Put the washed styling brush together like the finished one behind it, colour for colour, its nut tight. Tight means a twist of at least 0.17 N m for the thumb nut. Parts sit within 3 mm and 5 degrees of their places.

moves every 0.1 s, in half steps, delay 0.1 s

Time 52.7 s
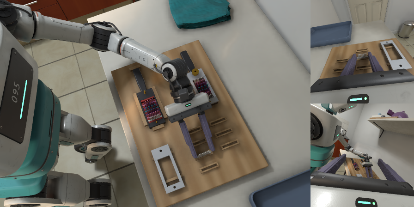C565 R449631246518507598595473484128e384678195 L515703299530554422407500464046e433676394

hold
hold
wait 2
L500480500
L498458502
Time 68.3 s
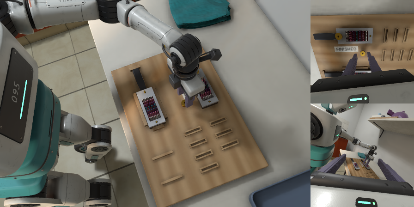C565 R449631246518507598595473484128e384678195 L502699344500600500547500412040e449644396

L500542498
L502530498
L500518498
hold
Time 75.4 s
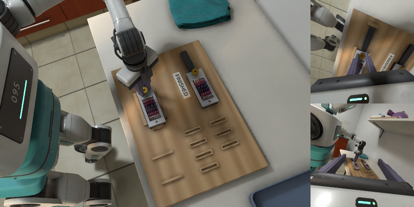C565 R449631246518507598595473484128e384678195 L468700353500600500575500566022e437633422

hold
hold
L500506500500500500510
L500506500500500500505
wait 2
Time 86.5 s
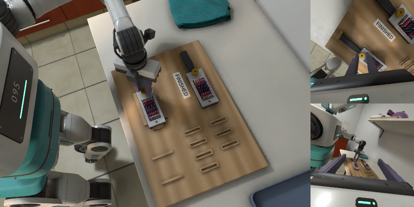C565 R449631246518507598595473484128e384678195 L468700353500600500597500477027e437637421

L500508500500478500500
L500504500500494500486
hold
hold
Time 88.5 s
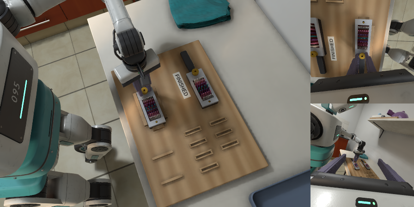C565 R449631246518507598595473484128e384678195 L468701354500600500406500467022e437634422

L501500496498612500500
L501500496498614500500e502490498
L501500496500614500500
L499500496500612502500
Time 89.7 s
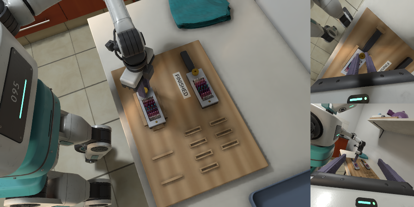C565 R449631246518507598595473484128e384678195 L468701353500600500559500581022e437631422

L500500500500566500500
L500500500
hold
hold
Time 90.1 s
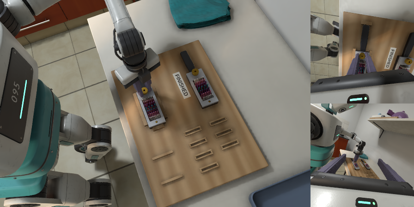C565 R449631246518507598595473484128e384678195 L468701353500600500580500561022e437630422

L500500500500500500510
L500500500500500500505
hold
hold
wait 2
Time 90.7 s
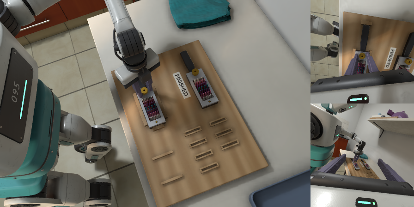C565 R449631246518507598595473484128e384678195 L468701353500600500580500561027e437630422

L500496500500492500500
L500490500500480500500
L500486500500452500500
L500490500500416500500
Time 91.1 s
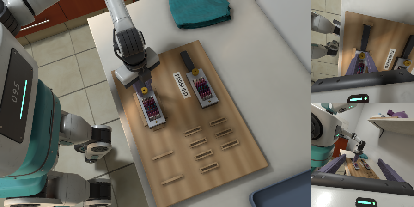C565 R449631246518507598595473484128e384678195 L468700353500600500572500569027e437630422

L500496500500392500500
L500500500500386500500
L500500500500384500500e502498498
L500500500500384500500
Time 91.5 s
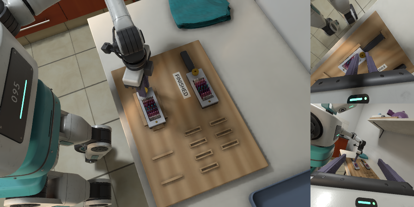C565 R449631246518507598595473484128e384678195 L468699353500600500501500600027e437630422

L500500500500384500500
L498500500500384500500
L500500500500384500500
L500500500500384498500
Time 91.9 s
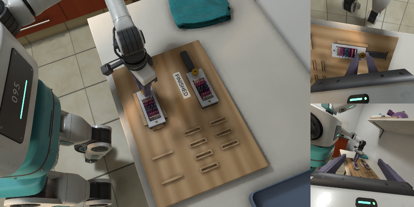C565 R449631246518507598595473484128e384678195 L468699353500600500424500564027e438631422

L500500500500384498500e498498502
L500500500500384500500
L500500500500384500500
L500502498500384500500
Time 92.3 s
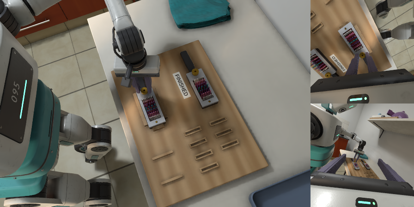C565 R449631246518507598595473484128e384678195 L468699353500600500402500482027e438632422

L500500500500384498500
L500500500500384498500
L500500500500384500500e500502500
L500500500500384500500
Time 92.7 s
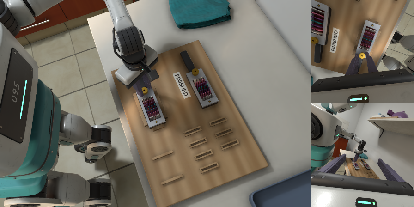C565 R449631246518507598595473484128e384678195 L468699353500600500451500413027e437633422

L500500500500386498500
L500500500500386500500
L500500500500384500500e502500498
L500500500500384500500
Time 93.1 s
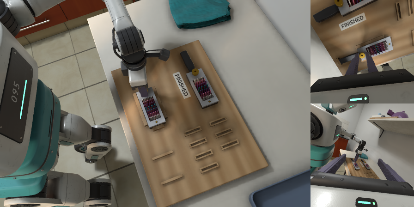C565 R449631246518507598595473484128e384678195 L468699353500600500534500406027e437634422

L500500500500384500500
L500502500500384500500
L500508500500402500500
L500514500500436500500
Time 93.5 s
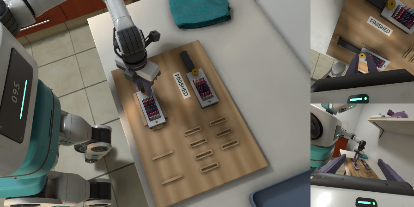C565 R449631246518507598595473484128e384678195 L468699353500600500594500465027e437635422

L500512500500468500500
L500506500500488500500
L500502500500498500486
L500500500
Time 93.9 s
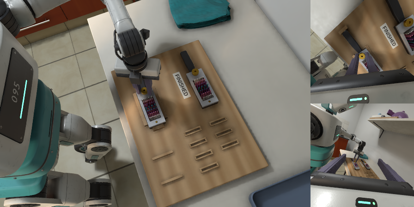C565 R449631246518507598595473484128e384678195 L468701353500600500599500487027e437636422

hold
hold
hold
hold
L500500500500524500500
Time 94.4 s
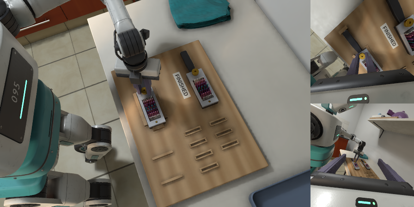C565 R449631246518507598595473484128e384678195 L468701353500600500599500486022e437636422

L500500500500570500500
L500500500500602500500e502488500
L500500500500610500500
L502500500500612500500
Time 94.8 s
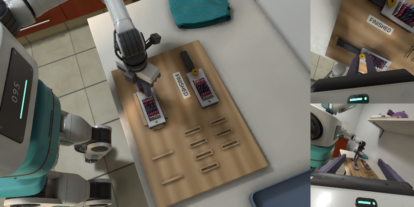C565 R449631246518507598595473484128e384678195 L468701353500600500570500429022e437635422

L502500498500612500500
L502500498500612500500
L502500498500612500500
L502500498500612500500
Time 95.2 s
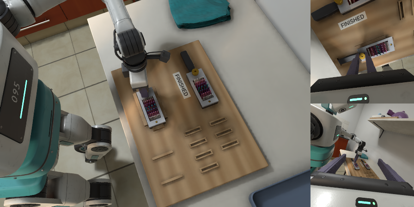C565 R449631246518507598595473484128e384678195 L467701353500600500493500400022e437634422

L502500498500612500500e502486500
L502500498500612500500
L502500498500612500500
L502500498500614500500
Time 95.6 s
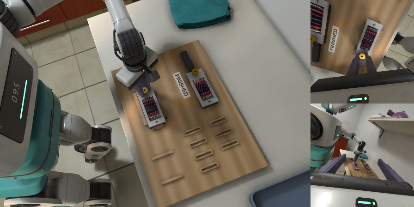C565 R449631246518507598595473484128e384678195 L468701353500600500421500439022e437632422

L501500496500614500500
L501500496500612500500
L501500496500612500500
L501500496500612502500
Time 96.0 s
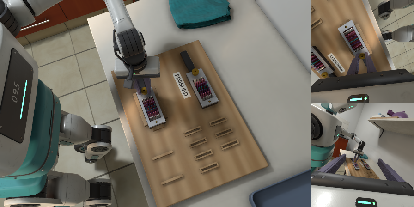C565 R449631246518507598595473484128e384678195 L468701353500600500402500519022e437632422

L502500498500612502500
L500502498500612500500e502492498
L500502498500612500500
L500500498500612502500
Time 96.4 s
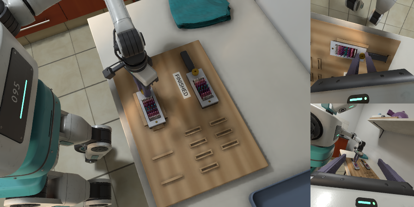C565 R449631246518507598595473484128e384678195 L468701353500600500449500586022e437631422

L500500498500612502500
L500500498500612500500
L500500498500612500500
L500500498500612500500
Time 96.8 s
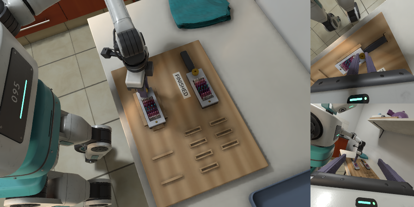C565 R449631246518507598595473484128e384678195 L468701353500600500531500595022e437630422

L500500500500612500500e502490498
L500500500500588500500
L500500500502542500500
hold
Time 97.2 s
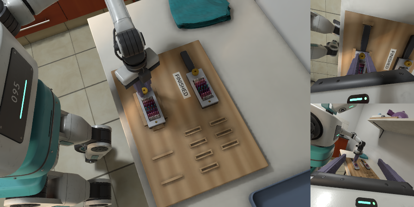C565 R449631246518507598595473484128e384678195 L468701353500600500580500561022e437629422

L500500500500502500500
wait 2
L500500500500500500510
L500500500500500500505
hold
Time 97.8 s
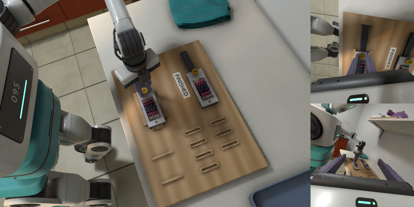C565 R449631246518507598595473484128e384678195 L468701353500600500580500560022e437629422

hold
hold
hold
L500496500500492500500
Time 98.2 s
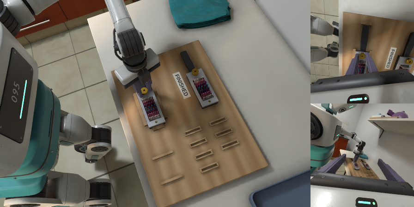C565 R449631246518507598595473484128e384678195 L468701353500600500580500560027e437629422

L500488500500478500500
L500486500500454500500
L500490500500422500500
L500496500500400500500
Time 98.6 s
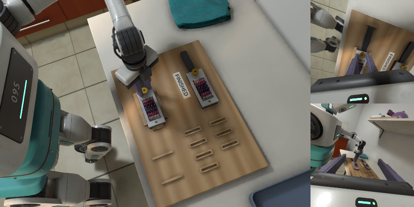C565 R449631246518507598595473484128e384678195 L468699353500600500554500584027e437629422

L500498500500392500500
L500500500500390500500
L500500500500392500500e502496498
L500500500500392500500
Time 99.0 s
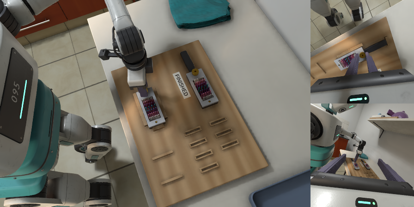C565 R449631246518507598595473484128e384678195 L468699353500600500476500597027e437629422

L502500500500392500500
L500500500500392500500
L500500500500392500500
L500500500500392500500
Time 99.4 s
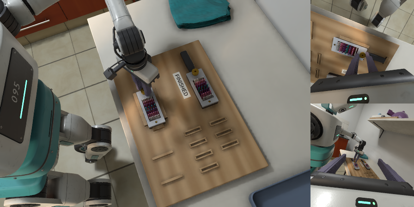C565 R449631246518507598595473484128e384678195 L468699353500600500413500549027e438630422

L500500500500392498500
L500500500500392498500e498498502
L500500500500392500500
L500500500500392500500
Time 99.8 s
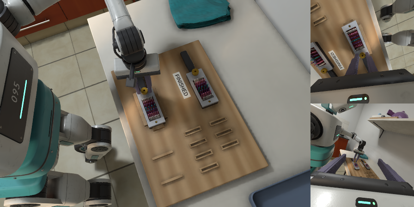C565 R449631246518507598595473484128e384678195 L468699353500600500405500470027e438630422

L498502498500392500500
L500500500500392500500
L500502500500392498500e500498500
L500508500500408498500
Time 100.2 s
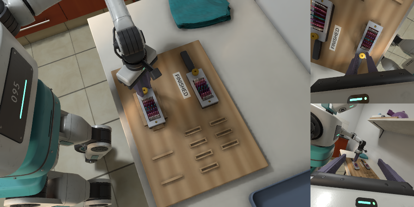C565 R449631246518507598595473484128e384678195 L468699353500600500457500410027e437631422

L500514500500438500500
L500514500500468500500
L500508500500488500500
L500502500500498500486
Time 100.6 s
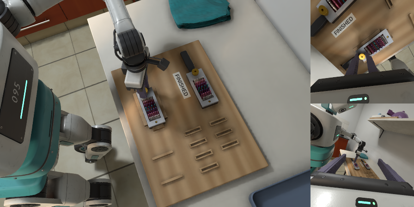C565 R449631246518507598595473484128e384678195 L468701353500600500486500401027e437632422

hold
hold
hold
hold
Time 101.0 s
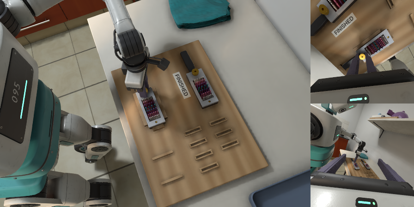C565 R449631246518507598595473484128e384678195 L468701353500600500486500401023e437632422

hold
L500500498500524500500
L500500498500566500500
L500500498500596500500
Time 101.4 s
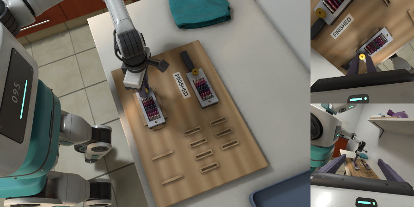C565 R449631246518507598595473484128e384678195 L468701353500600500464500407022e437632422

L500500500500606500500
L500500500500608502500
L500500500500606502500
L500500500500606500500e502490498
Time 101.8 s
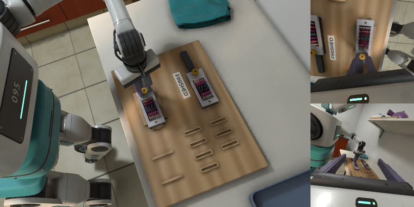C565 R449631246518507598595473484128e384678195 L468702353500600500408500461022e437632422

L500500500500608500500
L502500500500608502500
L502500500500606502500
L500500500500606500500
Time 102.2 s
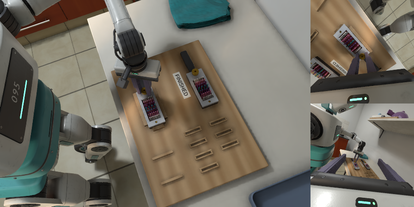C565 R449631246518507598595473484128e384678195 L468702353500600500408500540022e437630422

L500500500500606500500
L500500500500606500500
L502500498500608500500e503492495
L502500498502608500500
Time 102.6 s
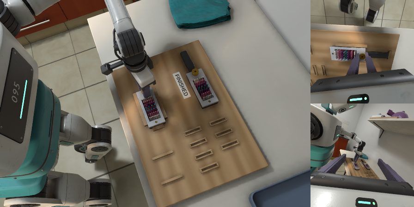C565 R449631246518507598595473484128e384678195 L468702353500600499465501594022e437630422

L502500498502606500500
L502500498500596502500
L502500498500576502500
L502500498500550500500
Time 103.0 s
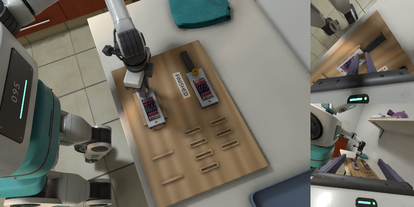C565 R449631246518507598595473484128e384678195 L468702353499600500532500595023e438629422

L502500498500524498500
hold
hold
L500500498500502500510
L500500498500502500505
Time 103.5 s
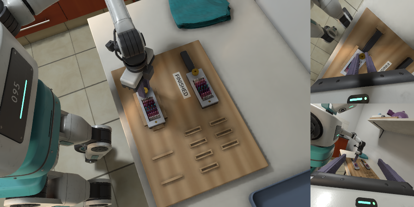C565 R449631246518507598595473484128e384678195 L468702353500600500541500591023e438629422

hold
hold
L500490500
L500472500
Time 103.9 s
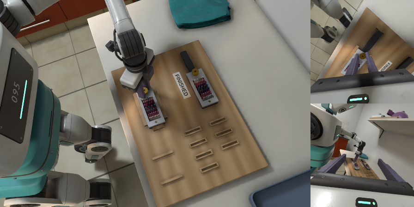C565 R449631246518507598595473484128e384678195 L468701353500600500542500591028e438629422

L500454500500498500500
L496442503500494500500
L492442503500486500540
L484452504500474500540e494468503
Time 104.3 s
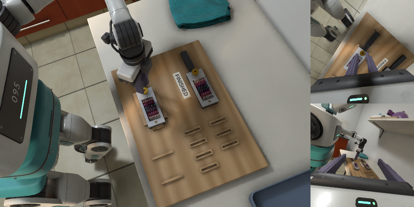C565 R449631246518507598595473484128e384678195 L467689353500600500537500593028e437624422

L480460503500468500540
L481462505500466500540
L483464505500466502540
L482466503500466502500
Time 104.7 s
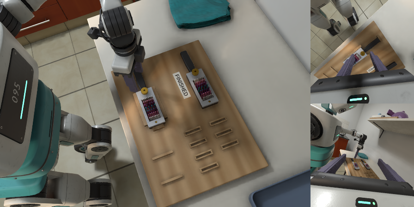C565 R449631246518507598595473484128e384678194 L462680354500600500509500600080e435618424

L480464503500466500500
L481464505500468500500
L484470504500472500500
L488478502500478500500
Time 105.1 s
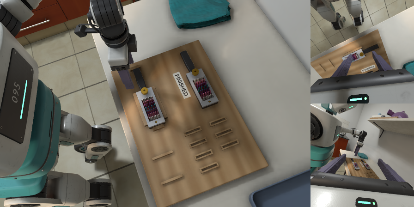C565 R449631246518507598595473484128e384678195 L459673355500600500488500599080e433615425

L492486501500488500500
L496494501500496502500
L500500500
L502502500500500500500
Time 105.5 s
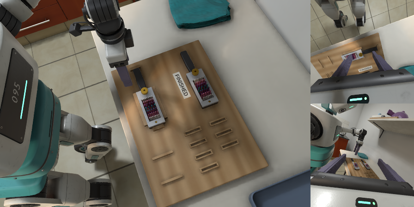C565 R449631246518507598595473484128e384678195 L458671355500600500483500598080e433614425

hold
hold
hold
hold
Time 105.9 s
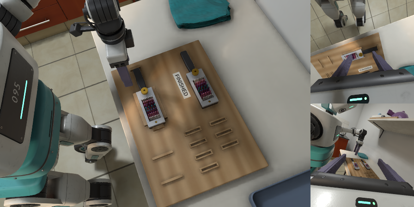C565 R449631246518507598595473484128e384678195 L458672355500600500483500598080e433614425

hold
hold
hold
hold
